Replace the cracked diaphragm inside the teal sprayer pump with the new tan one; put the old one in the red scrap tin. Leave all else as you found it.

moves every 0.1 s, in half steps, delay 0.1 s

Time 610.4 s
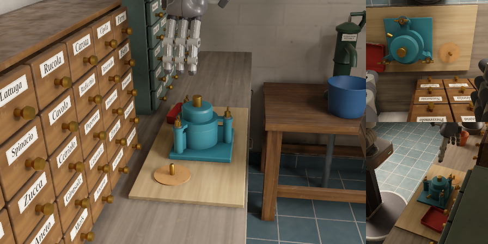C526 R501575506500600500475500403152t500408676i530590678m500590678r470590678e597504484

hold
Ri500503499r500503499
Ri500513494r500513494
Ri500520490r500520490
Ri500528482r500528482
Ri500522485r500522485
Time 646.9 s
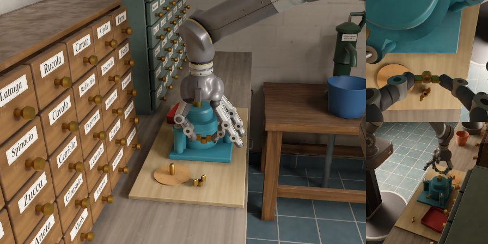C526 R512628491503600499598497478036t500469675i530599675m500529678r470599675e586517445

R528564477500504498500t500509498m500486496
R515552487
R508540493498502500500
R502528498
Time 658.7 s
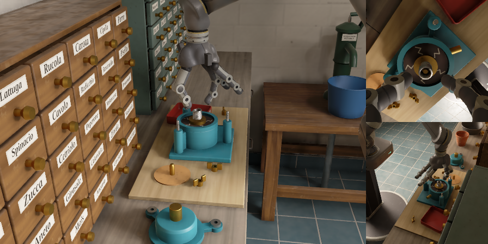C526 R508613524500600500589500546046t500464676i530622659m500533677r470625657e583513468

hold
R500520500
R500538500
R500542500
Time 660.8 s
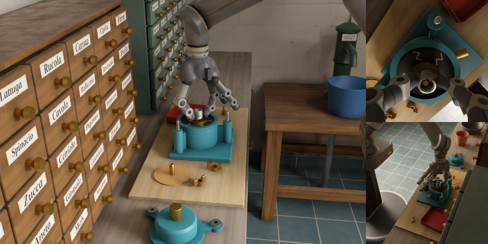C526 R508623524500600500589500546027t500474675i530612666m500524677r470613666e579516467

R500470498i500492505m500466484r500492505
R502460500t500522491i500492505r500493504
R502454502i500492504m500467485r500492504
R506450510500496500500i500491504
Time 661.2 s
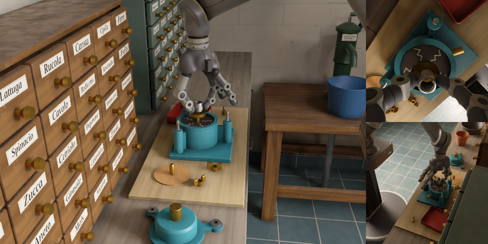C526 R508616524500600500589500546027t500474675i530603672m500524678r470604672e582514467

R514452521500494500500i500493503m500468485r500494503
R529474545498492500500t500521492r500494502
R541504566498492500500
R546530578500492500500
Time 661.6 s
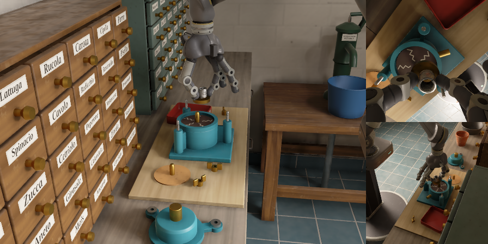C526 R514610533500600500586500551027t500474675i530595676m500524678r470595676e586511473

R549548576500490500500
R548560572500488500500
R544568571502490500500
R541572566502490500500
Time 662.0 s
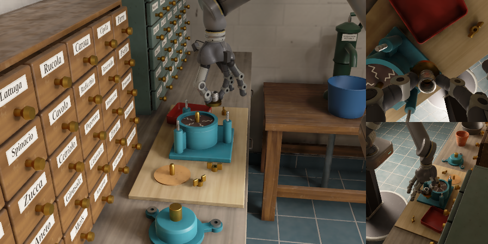C526 R523621548500600500582500557027t500474675i530595676m500524678r470594676e584512479

R536574559500490500500
R529568545500492500500
R518558529502494500500
R510542510
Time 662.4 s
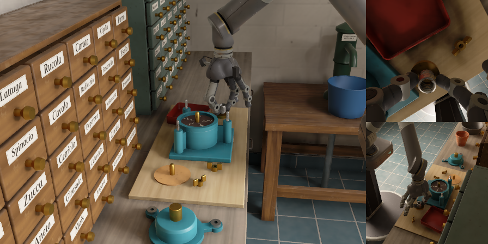C526 R530637560500600499578500563027t500474675i530595676m500524678r470594676e578517488

R503528503
R500516500
R500508500
R500502498
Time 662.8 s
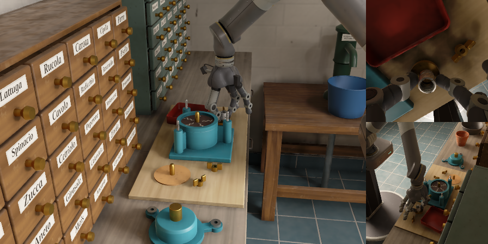C526 R531643561500600500577500563027t500474675i530595676m500524678r470594676e575520490

hold
hold
hold
R500500500t500519493i500503499m500471488r500503499
R500502500t500510497i500513494m500484494r500515493
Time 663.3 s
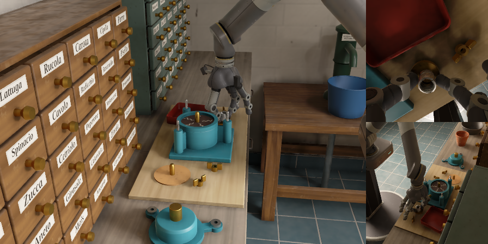C526 R531643561500600500577500563027t500474675i530595676m500524678r470594676e575520490

Rt500500499i500522487m500498499r500524486
R500498500t500496501i500521486m500503501r500521487
R500492500i500516489m500504501r500516489
R500484500t500496501i500511492m500505501r500510492
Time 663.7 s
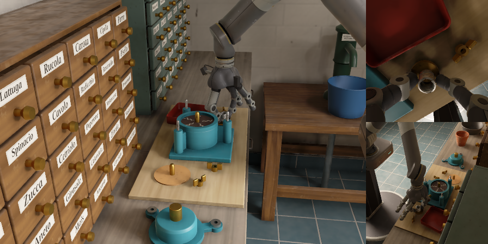C526 R531643561500600500577500563030t500472676i530618662m500526678r470619662e575520490

R500472500t500498500i500507495m500502500
R498460498
R492444488500502500500
R485436476500504498500
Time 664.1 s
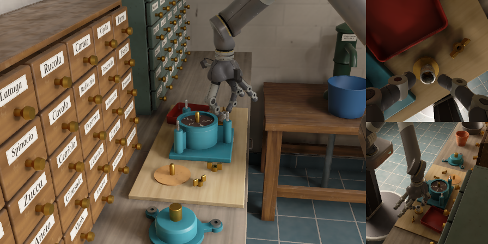C526 R530634560500600501578500563034t500470676i530624657m500528678r470624657e579516488

R473434457500506498500
R463440445500508498500
R457446435500508498500
R456454431501508496500
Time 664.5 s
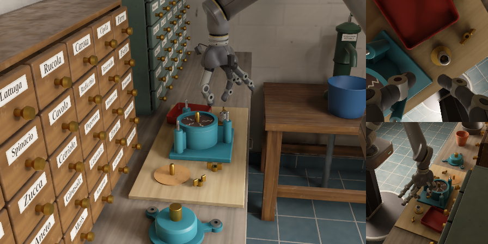C526 R524621550501600501581499559034t500470676i530625657m500528678r470624657e582513482

R453462426500508498500
R451470424500506498500
R453478426500506498500e491508459
R456490431500506498500
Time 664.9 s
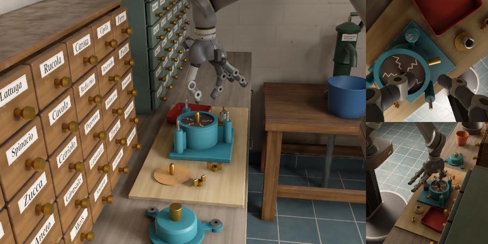C526 R513613532503600502584496554034t500470676i530625657m500528678r470624657e583513470

R467508448500506498500
R480520471
R492516488
hold
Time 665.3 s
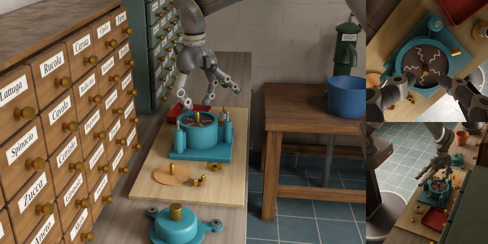C526 R507615524504600503586495551034t500470676i530625657m500528678r470624657e581515466

hold
hold
R500516502t500504500m500496500
R500530500t500505500m500495500
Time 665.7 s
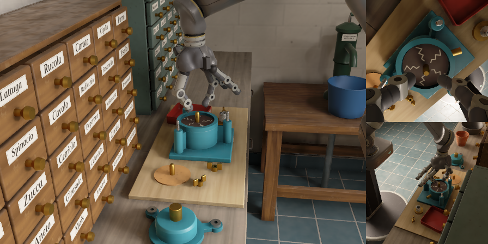C526 R507616524504600503586496551034t500470676i530625657m500528678r470624657e580515466

R500532500m500495500
R500524500t500505500m500495500
R500516500t500505500m500495500
R500510502m500495500
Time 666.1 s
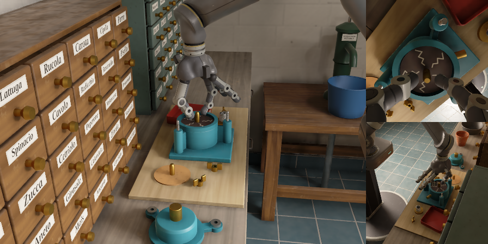C526 R507622524504600502586496551023t500475676i530625657m500522678r470624657e578517466

Rt500505500m500495500
R502502500t500504500m500495500
Rt500504500m500495500
Rt500504500m500496500
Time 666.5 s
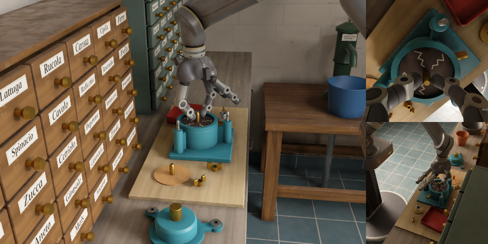C526 R507623524504600503586496551012t500480676i530625657m500516678r470624657e578517466

Rt500503499i500499500m500493498
R500498500t500512495i500496504m500480491r500494505
R500494500t500520491i500493506m500469483r500493506
R500488500t500518492i500492506m500472485r500493506
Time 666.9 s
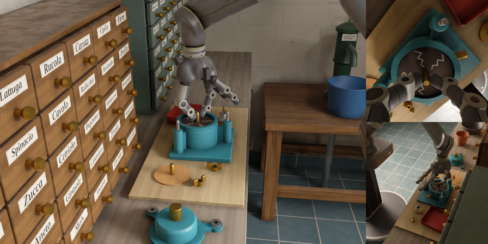C526 R507623524504600502586496551008t500482675i530622660m500513678r470621660e578517466

R500480500i500492506m500473486r500492506
R500472502i500492506m500474487r500492506
R499458512500502500500i500492505r500492506
R498448526500504500500t500517493i500492505r500492505
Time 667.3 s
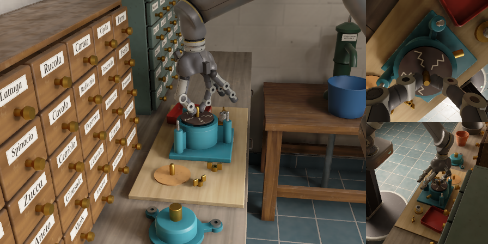C526 R507618524504600502586496551007t500482675i530613666m500513678r470613666e579516466

R494446554498504500500i500492505r500492505
R491454580498504500500i500492505r500492505
R491470598500504500500i500492505m500475488r500492504
R490484602500504500500t500516493i500492504
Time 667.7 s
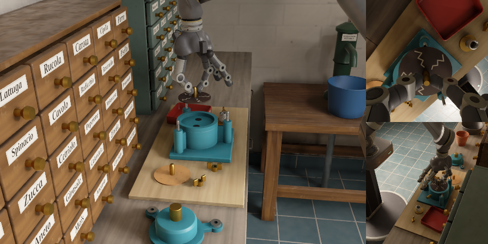C526 R506606541504600502588496548007t500482675i530602673m500513678r470602673e576518476

R490504600500504500500
R491524598500504500500r500496502
R490546590500506500500i500497501r500496502
R491564576502506502500
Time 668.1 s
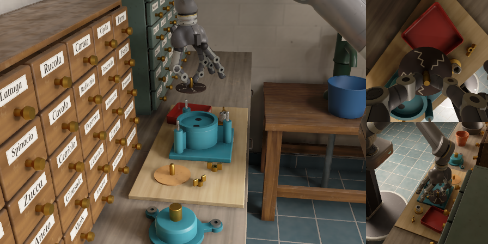C526 R504609560505600501589495545007t500483675i530597676m500513678r470597675e569525487

R494580556502504502500
R496584536502504502500
R498572518
R501552506502502500500
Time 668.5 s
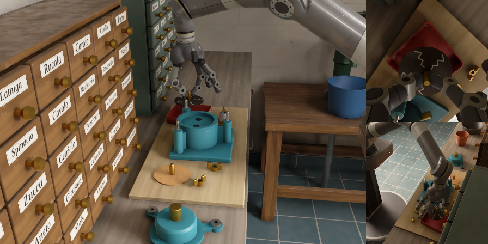C526 R503627572505600501590495542007t500483675i530594676m500513678r470595676e563536497

R500526498
hold
hold
hold
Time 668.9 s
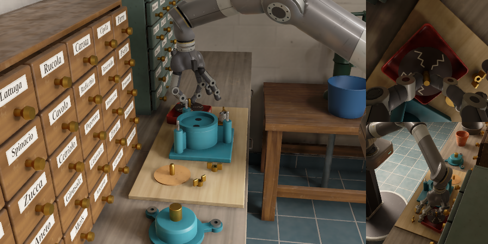C526 R503632572504600502591495542007t500483675i530594676m500513678r470595676e561538497

R500520500
R502538502
R502538500
R502526500
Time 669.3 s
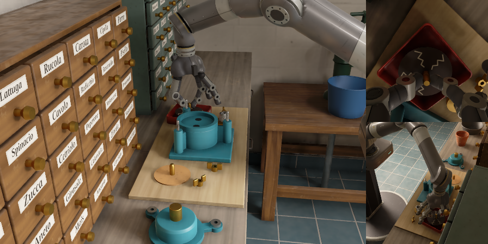C526 R503638572505600502591495542007t500483675i530594676m500513678r470595676e560540498

R500516498
R500510500
R500504500
hold
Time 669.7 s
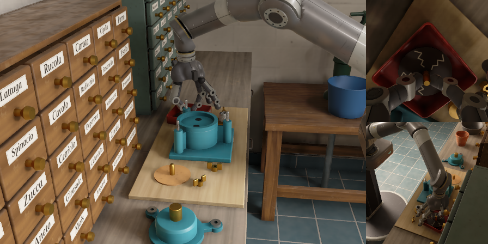C526 R503641572504600502591495542007t500483675i530594676m500513678r470595676e559541498

hold
R500500500t500508497m500487495
R500502500t500499500m500499500
Rt500498500m500501500
Rt500497500m500503500
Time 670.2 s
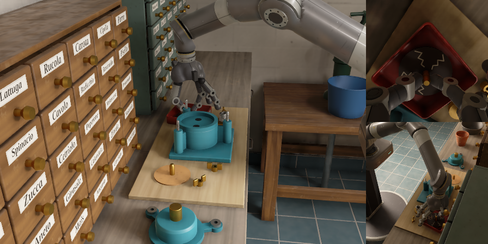C526 R503641572504600502591495542010t500481675i530594676m500514678r470595676e559541498

R500494500t500497500m500503500
R500486500t500492500i500509496m500510500r500508496
R500476500t500490500i500517491m500511500r500517491
R500470500t500493500i500517491r500517490
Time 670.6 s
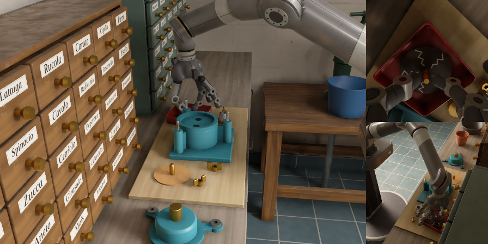C526 R503639572504600502591495542021t500476676i530599675m500520678r470598675e559541498

R499456496500502500500i500516489r500516489
R497440485i500514489r500513490
R495428466500502500500t500499500i500512491r500512491
R493424447500504500500
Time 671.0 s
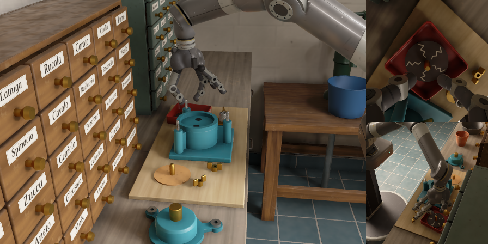C526 R502628570504600502591496541033t500471676i530618662m500527678r470618662e562537496

R489434428500504500500i500504497r500504497
R486448415500504500500r500501499
R485462409498504498500
R484470404498504498500
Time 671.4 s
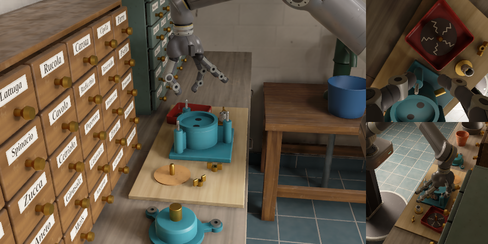C526 R500614553503600502593496538034t500470676i530625657m500527678r470624658e567528485

R485482402r500502498
R485488400500504500500
R485494400
R483502400498504500500
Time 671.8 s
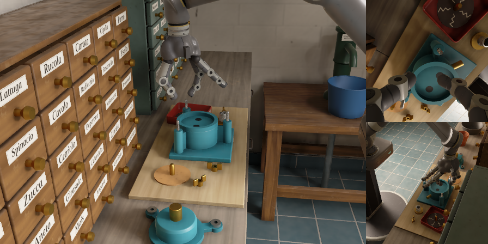C526 R496610531503600502594496535034t500470676i530625657m500527678r470623659e571523473

R483508400498504498500e508502446
R485514402498504498500
R483522402500504500500
R484528404500504500500
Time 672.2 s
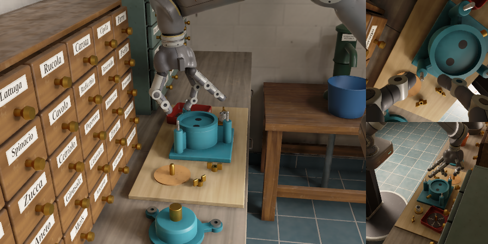C526 R493612509504600502595495532034t500470676i530625657m500527678r470623659e573522461

R486536407
R487544411498504500500
R489558422
R489566438500504500500
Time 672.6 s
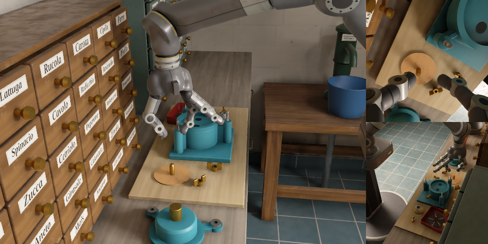C526 R490621488505600501596495529034t500470676i530625657m500527678r470623659e574525451

R494562462
R498548483500502502500
R499526494
hold
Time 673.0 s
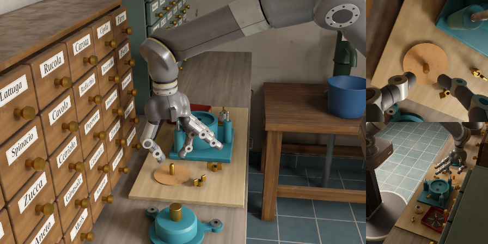C526 R488634481504600501596495527034t500470676i530625657m500527678r470623659e571530445

hold
hold
R502516502t500504500m500495500r500502498
R501532504
R499532504t500505500m500494500
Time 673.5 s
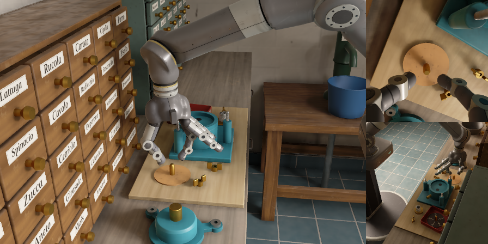C526 R489637481504600501596496527031t500472676i530625657m500525678r470622659e570532445

R500522502t500504500m500494500
R500516500t500504500m500494500
R500510500t500504500m500494500
R500504500t500504500m500494500
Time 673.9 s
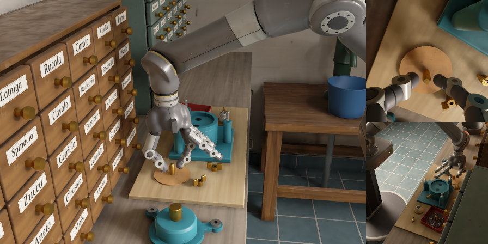C526 R488641481504600501596496527020t500476676i530625657m500519678r470622660e569534445

Rt500504500m500495499
Rt500504500
Rt500504500m500499499
R500500500t500507497i500499501m500487495r500501499
Rt500515494i500495504m500474488r500498502
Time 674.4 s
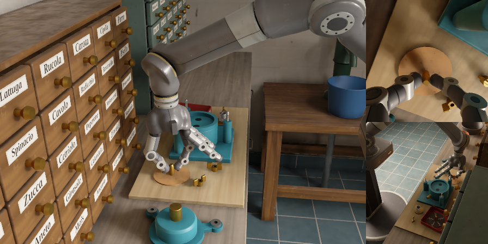C526 R488642481504600501596496527011t500481676i530625657m500515678r470622660e569534444

R500494500t500520490i500491507m500466481r500494505
R500488500t500519491i500492507m500469483r500492506
R500482500i500492506m500470484r500491506
R500476502t500518492i500492506m500470485r500494504
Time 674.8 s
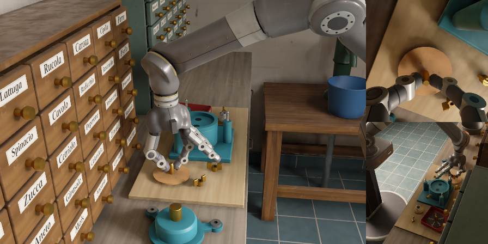C526 R488640481504600501596496527007t500482675i530617664m500512677r470613666e570533445

R500462502500498500500i500492505m500471485r500498501
R502446502500496500500i500492505
R505426507500492500500i500492505r500503498
R509414514500490498500t500517493i500492505
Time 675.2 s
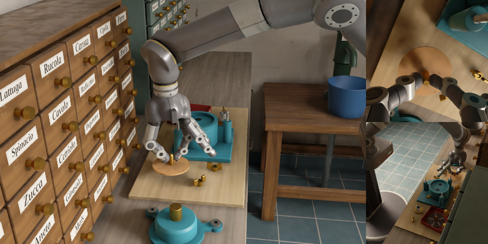C526 R488632482504600501596496528007t500482675i530608670m500513677r470604673e572530446

R512410527500490498500
R518414541500490500500
R524426557498492500500m500472486
R530440568498492498500
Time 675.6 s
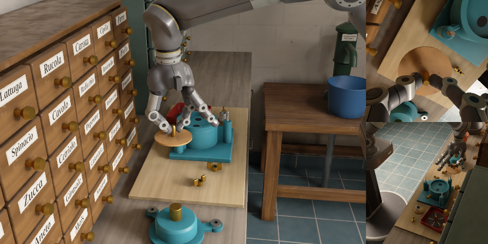C526 R491613487504600502593496536007t500482675i530600674m500512677r470604673e578521450

R534462579500490498500
R539482584500490500500
R540504589500490500500
R538522586500490500500
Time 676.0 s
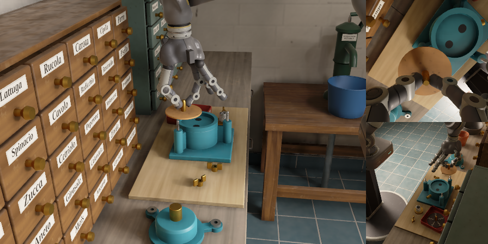C526 R499604504504600502590496543007t500482675i530600675m500513678r470604673e582515459

R533542575500492500500
R529552562500492500500
R520550539502492498500
R508540518
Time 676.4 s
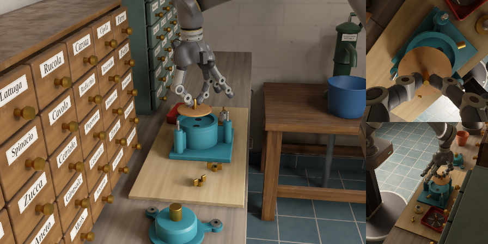C526 R507614522504600501587496550007t500482675i530600675m500513678r470604673e580515466

R503522505502498500500
hold
hold
hold
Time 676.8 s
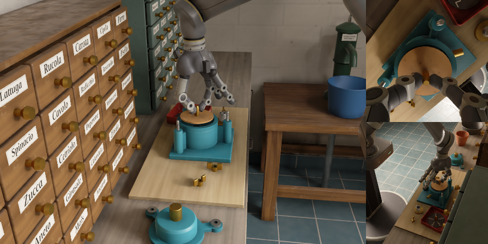C526 R508618524504600502586495551007t500482675i530600675m500513678r470604673e580516466

R500508500
R502516500
R500518500502500500500
R500516498
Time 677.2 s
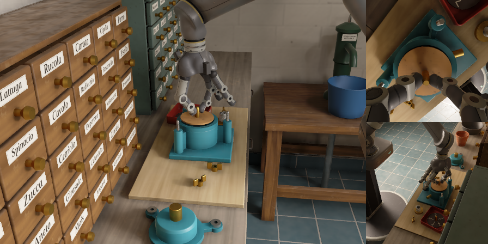C526 R508620524504600503586495551007t500482675i530600675m500513678r470605673e579516466

R500514498
R500510500
hold
R500502500
